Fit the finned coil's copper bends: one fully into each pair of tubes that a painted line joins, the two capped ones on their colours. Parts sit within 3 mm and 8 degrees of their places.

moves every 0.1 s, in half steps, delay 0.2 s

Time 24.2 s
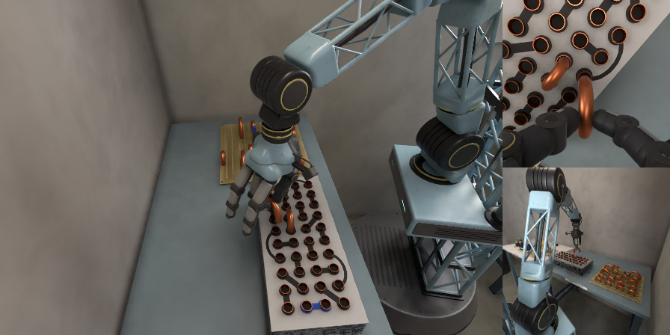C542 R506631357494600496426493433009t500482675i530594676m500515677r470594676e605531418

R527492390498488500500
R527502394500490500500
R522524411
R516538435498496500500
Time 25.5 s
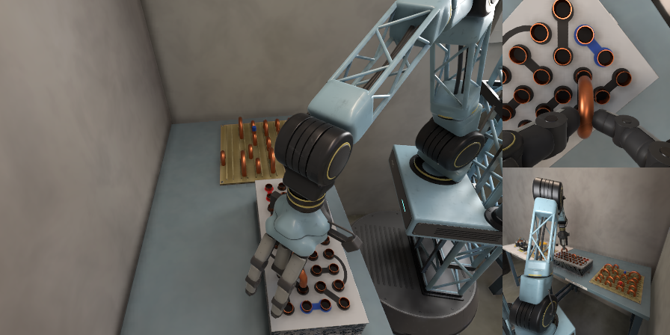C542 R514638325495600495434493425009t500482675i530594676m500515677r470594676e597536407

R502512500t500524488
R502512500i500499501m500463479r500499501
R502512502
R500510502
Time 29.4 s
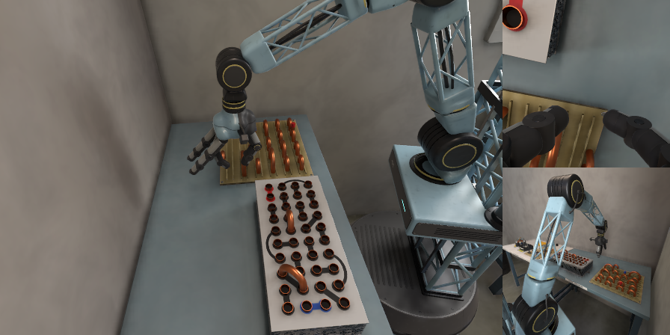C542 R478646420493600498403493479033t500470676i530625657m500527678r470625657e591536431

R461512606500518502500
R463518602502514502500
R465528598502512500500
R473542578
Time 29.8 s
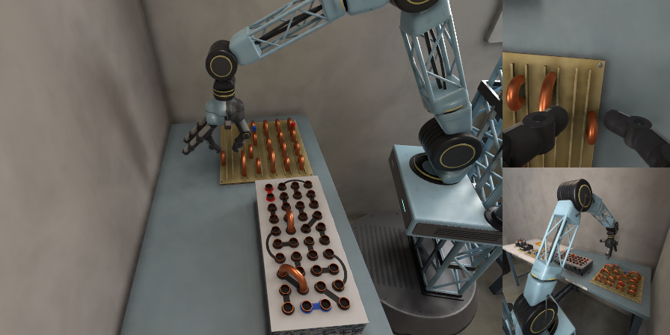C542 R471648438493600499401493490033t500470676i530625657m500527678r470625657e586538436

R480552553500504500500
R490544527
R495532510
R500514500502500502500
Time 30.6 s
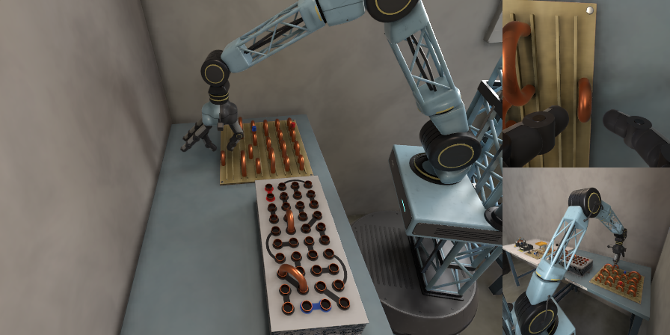C542 R466659453493600500400493495033t500470676i530625657m500527678r470625657e576544442

R500516500t500505500m500495500
R500530500
R498532500m500495500
R498524500t500505500m500495500
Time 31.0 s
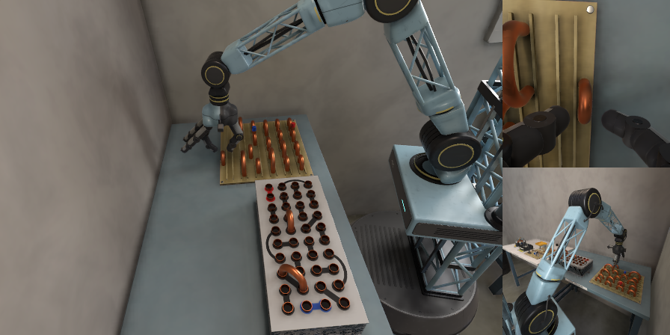C542 R466661453493600500400493495029t500472676i530625657m500524678r470625657e576545442

R500512500t500505500m500495500
Rm500495500
Rt500505500m500495500
Rt500504500m500495500
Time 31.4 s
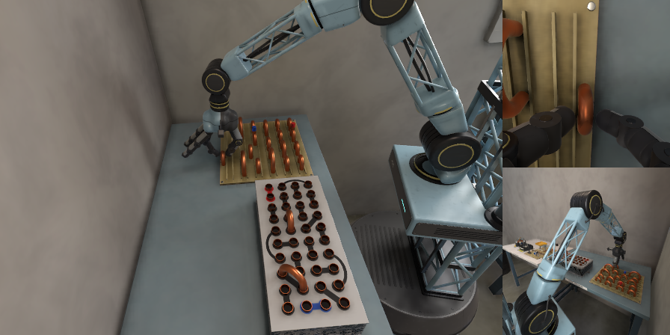C542 R466666453493600500400493495018t500478676i530625657m500519678r470625657e574546442

Rt500505500m500495500
Rt500502499i500499500m500495498r500499500
Rt500507497i500496503m500488494r500496503
Rt500511495i500493506m500480491r500493506
Rt500513495i500492506m500481491r500492506
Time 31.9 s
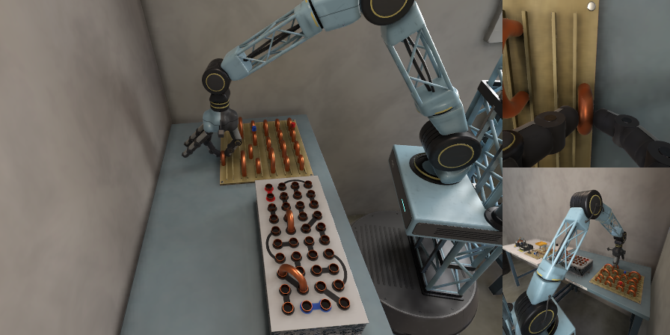C542 R466666453493600500400493495012t500480676i530623658m500516679r470623658e574546442

Rt500513495i500492506m500481492r500492506
R500498500i500492506r500492506
R500486500i500492505r500492505
R502470496i500492505r500492505
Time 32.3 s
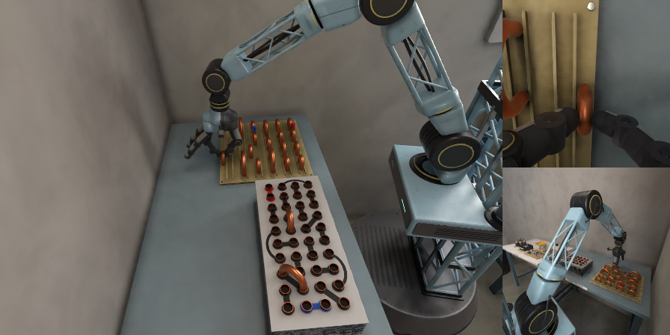C542 R466666453493600500400493495010t500481676i530616664m500514678r470616664e574546442

R510454475i500492505r500492505
R518448447i500492505r500492505
R524452417i500492505r500492505
R530462404i500492504r500491504
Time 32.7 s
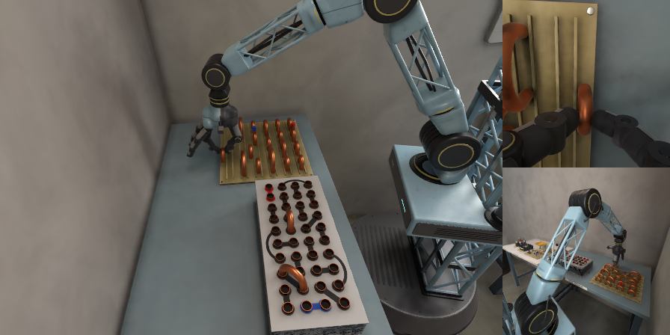C542 R466661451493600500400493495010t500481675i530607670m500514678r470607670e576544441

R533472396
R533474396
R533476396i500497501r500498501
R533476396
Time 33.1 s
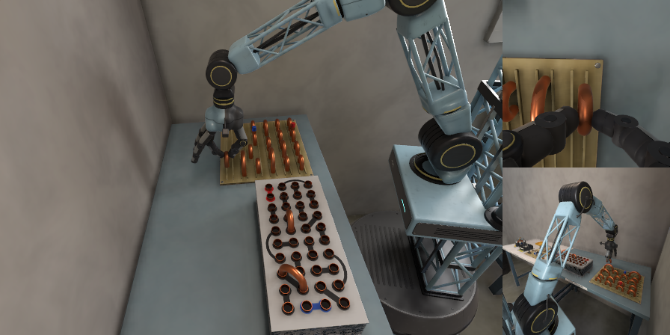C542 R473652430492600500400492495010t500481675i530597675m500514678r470596675e586538432

R533474394498500498500
R533474394
R533474396
R533476396500498498500
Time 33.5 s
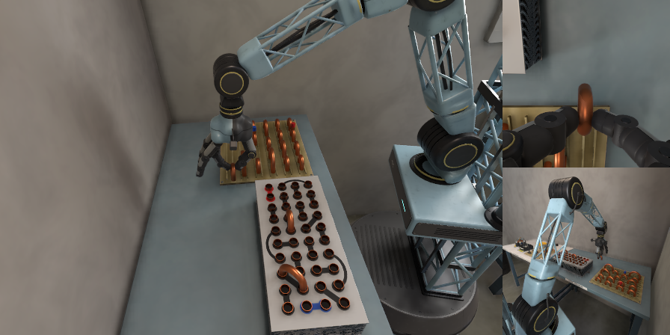C542 R479648412493600500400493495010t500481675i530595676m500514678r470595676e590536427

R531474396
R531474394
R533474396
R533476396
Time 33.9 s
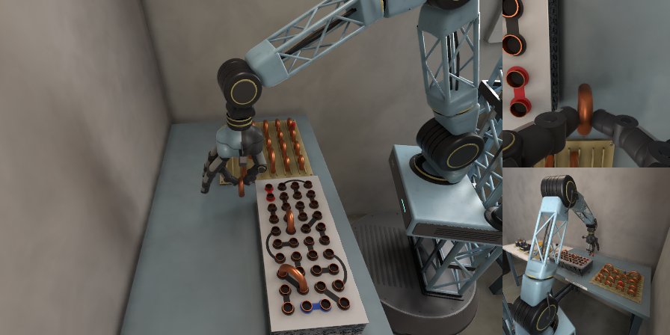C542 R486642388494600500400494494010t500481675i530595676m500514678r470595676e595534420

R533476396
R531474396
R531476396500500498500
R533476396
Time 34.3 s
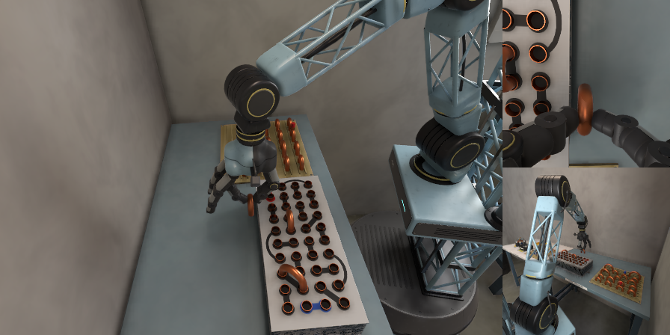C542 R493637366494600500400494495010t500481675i530595676m500514678r470595676e597534414

R533476394
R533474396
R533476396498498498500
R533482394e484514469
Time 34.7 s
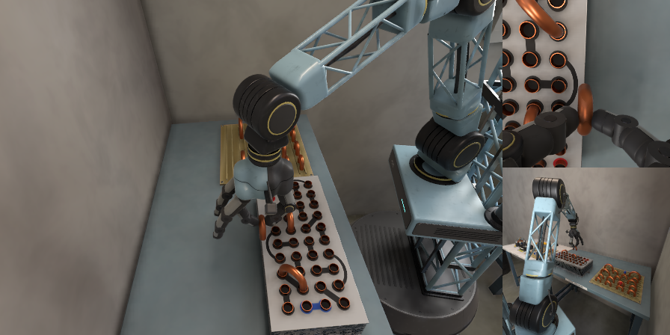C542 R499632347495600500400495495010t500481675i530595676m500514678r470595676e597535409

R531500398e474518472
R528520406e468522476
R521546431e469522478
R513558459e477516482
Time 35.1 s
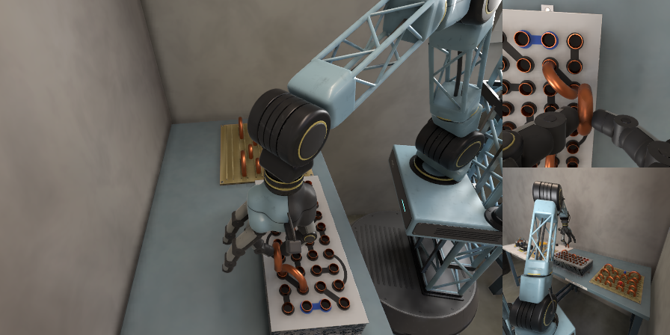C542 R506629326495600500400495494010t500481675i530595676m500514678r470595676e594538402

R507552484
R502534494
R502516500
hold
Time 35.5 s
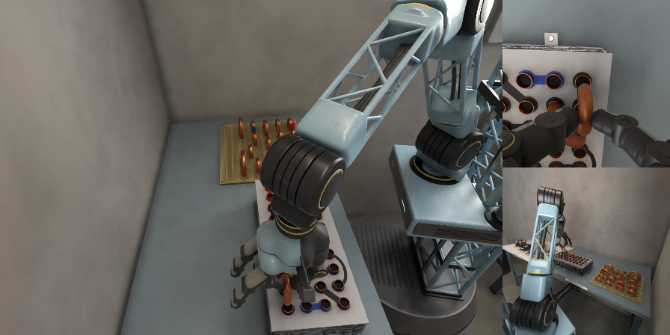C542 R509640316496600500400496494010t500481675i530595676m500514678r470595676e588542398

hold
hold
Rt500516493i500501500m500477489r500501500
R500502500t500524488m500466481r500502499
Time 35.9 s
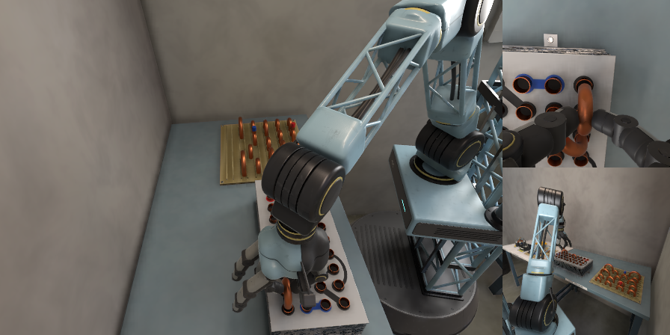C542 R510641316496600499400495494010t500481675i530595676m500514678r470595676e589542398

R500506500t500525488m500464480r500501500
R500510500
R502510500i500499500m500463479r500499500
R502510502
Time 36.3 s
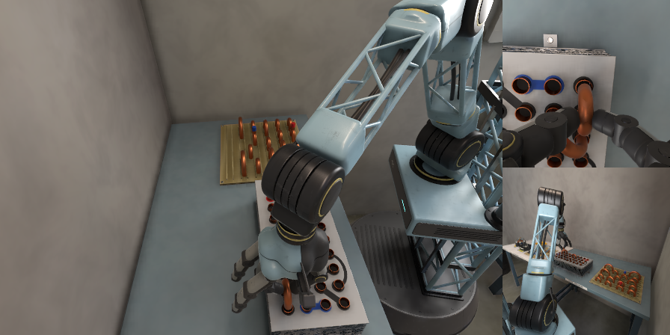C542 R509642316496600499400496494009t500482675i530596676m500514677r470596676e588542398

R500510502
R500510502
R500500500
hold
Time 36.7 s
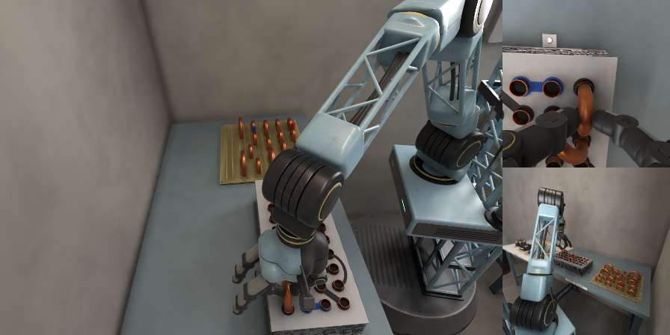C542 R509644316495600499400495494009t500483675i530595676m500514677r470595676e588542398

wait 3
Rt500523489m500465481
Rt500511495m500482492
Rt500499500m500499500
Rm500501500
hold
Rt500500499
Rt500499500m500500499
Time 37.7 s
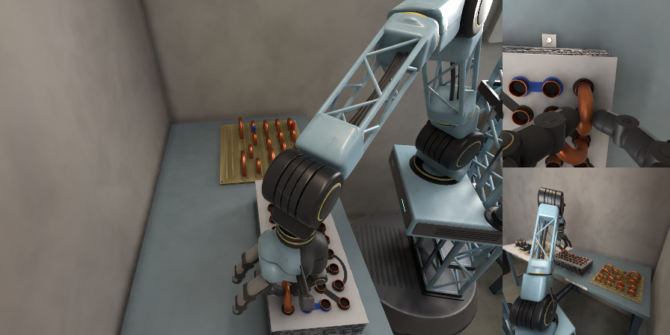C542 R510644316495600499400495494013t500480675i530595676m500517678r470595676e588542398

Rt500498500m500501500
Rt500498500m500501499
hold
Rt500500499
R500488500t500501500
R500474500i500512494m500502501r500512494
R502472500t500500501i500517491r500517491
Rt500499501i500517490r500521488
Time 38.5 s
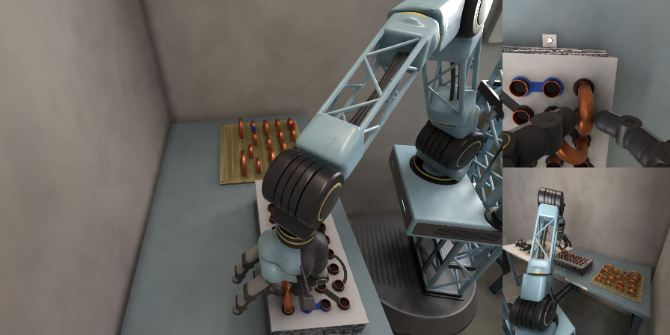C542 R510644316496600499400496494016t500479675i530595676m500518677r470595676e588542398

Ri500516489r500518487
Ri500513490r500513490
Ri500512491r500509492
Rt500503500m500496500
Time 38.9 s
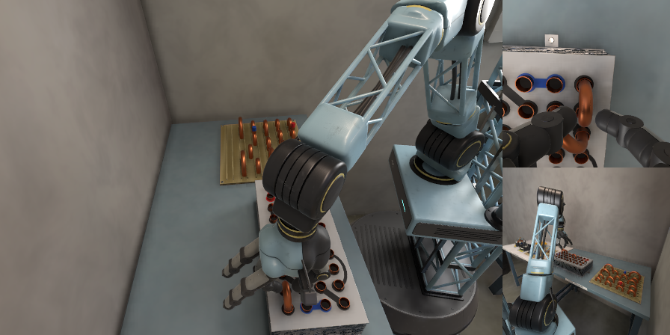C542 R510640316495600499400495494018t500478676i530613666m500519678r470615664e589541398

Rt500505500m500495500r500503498
R498498502
Rt500505500m500495500
Rt500505500m500495500
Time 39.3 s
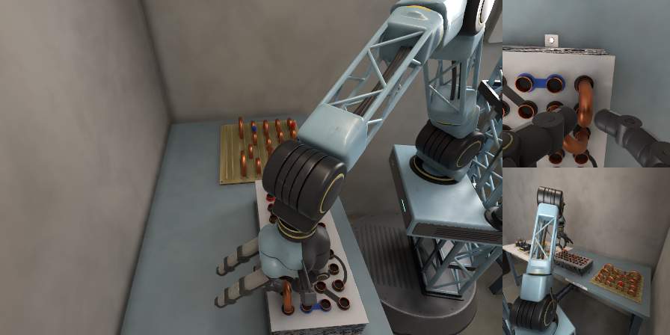C542 R510640316495600499400495494014t500480676i530625657m500517678r470624657e589541398

Rt500505500m500495500
Rt500505500m500495500
Rt500505500m500495500
Rt500501500m500499500
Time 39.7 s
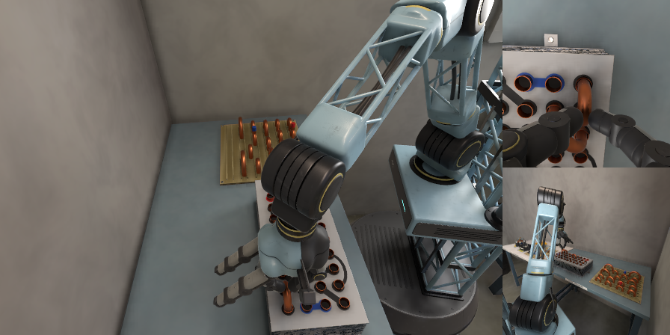C542 R509640316496600499400495494003t500486676i530625657m500511678r470625657e589541398

Rt500507497i500497502m500488495r500498502
R500504500t500509496i500493506m500486493r500491507
R500510500t500518491i500493506m500473485r500491508
R500516500t500512495i500492506m500482491r500492506
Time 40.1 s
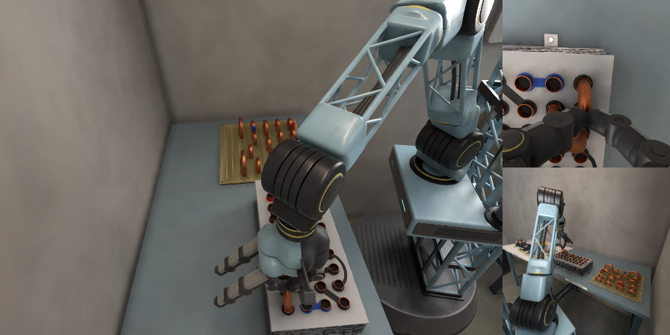C542 R509640316495600499400495494000t500489675i530622659m500507678r470623659e589541398

R502518500t500506498i500492506m500489496r500492506
R502522500t500504499i500492506m500493498
R500522500m500493497r500496502
R500522500i500499500r500501499
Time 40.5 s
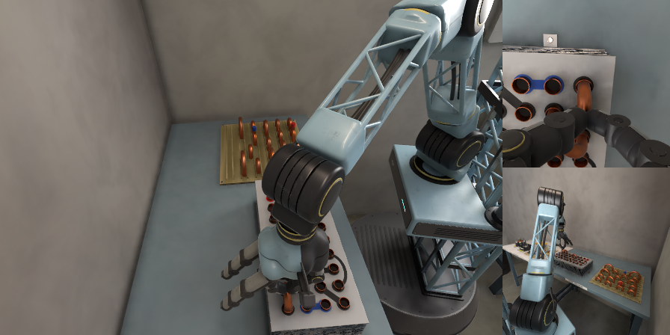C542 R510642316495600499400495494000t500490675i530613666m500508678r470612667e588542398

Ri500503498r500503497
Ri500505496r500505497
Rr500504497
Ri500503498
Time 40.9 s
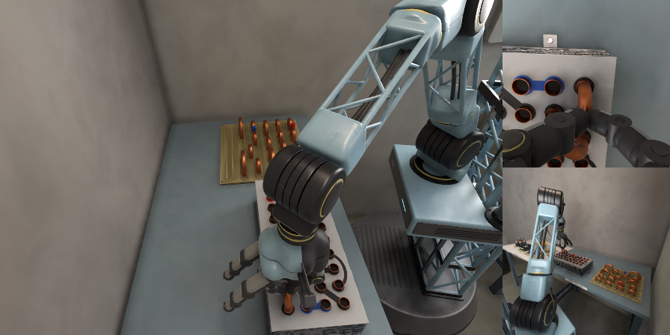C542 R510643316495600499400495494000t500491674i530612667m500509678r470612666e588542398

R498514500t500500499i500503498m500495498r500502498
R500504500t500491501i500505496m500505500r500505496
R500492500t500482501i500507494m500515500r500508494
R500478500t500481502i500507494m500518501r500508494
R499456512t500484501m500516501
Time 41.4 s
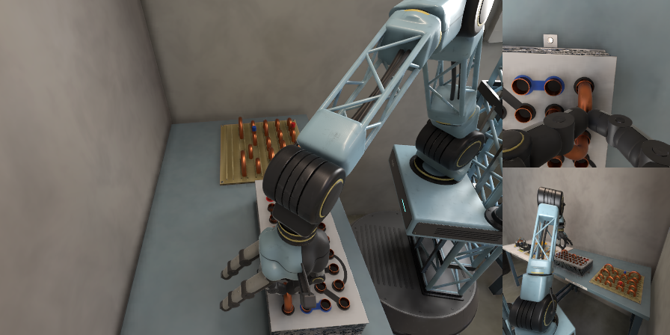C542 R510642316496600499400496494000t500488674i530618663m500510677r470618662e589542398

R500438528t500492500m500508500
R500442558t500497500m500503500
R498464586i500501499
R499490608
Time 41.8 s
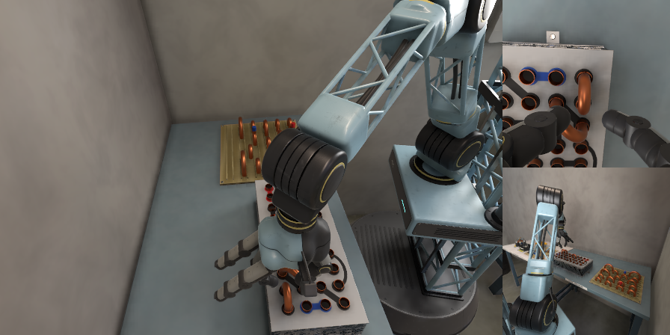C542 R510635318495600499400495494033t500471676i530624658m500527678r470625657e591540400

R499504612
R501512612
R499514612
R499516612
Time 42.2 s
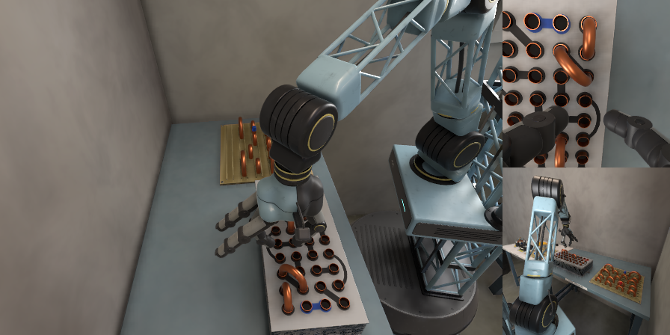C542 R509631340495600499400495494034t500470676i530625657m500528678r470625657e601533413

R499516612
R501516612
R501514610500500502500
R501514610
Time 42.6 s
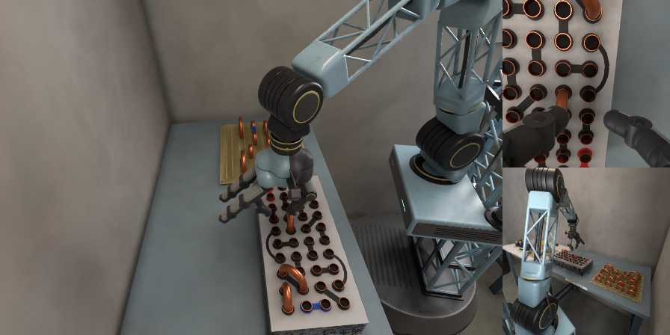C542 R509635363495600499400495494034t500470676i530625657m500528678r470625657e608529420

R499514612
R499516612
R499516610
R501516610502500500500
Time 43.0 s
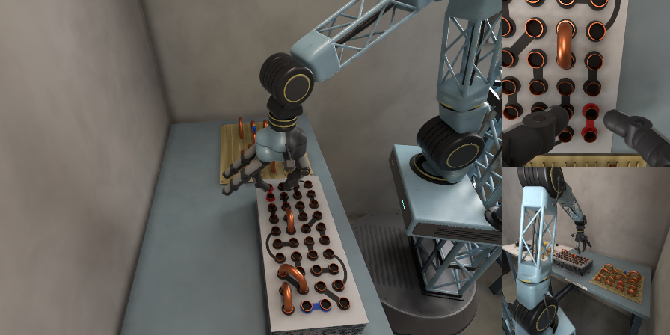C542 R509637383494600498400494494034t500470676i530625657m500528678r470625657e613527424

R501514610
R501514612
R499516610
R499516610
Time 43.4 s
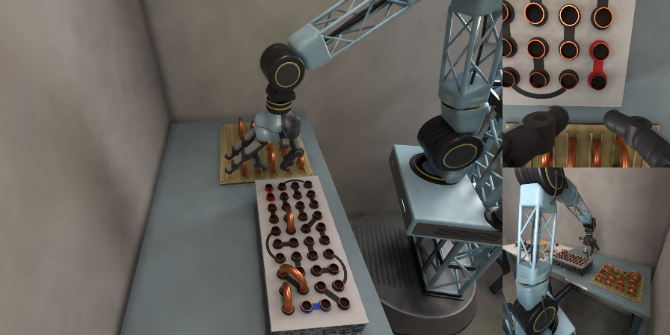C542 R508641409494600499400494494034t500470676i530625657m500528678r470625657e617526430

R499516610502500502500
R499516612
R499516610
R499516610
